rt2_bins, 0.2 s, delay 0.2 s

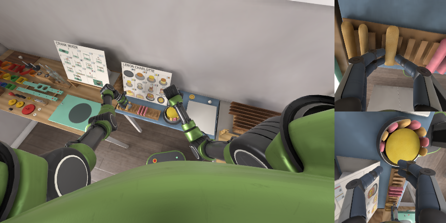R 522 -93 154, -5 1 -100, -98 18 5, 32, tips 0 -25 145, 12 24 147, -12 24 147. L 594 279 34, 0 0 -100, -36 -93 0, 20, tips 0 18 146, 12 -18 147, -12 -18 147. Base. Camera 95 -7 933, 41 -6 -91, -14 -99 0

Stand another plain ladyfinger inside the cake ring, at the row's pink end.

0 129 135 137 128 126 118 192 128 128 128 128 128 128 128 128 128 128 127 133 128 127 128 246 128 128 128 128 128 128 128 128 128 128 128 128
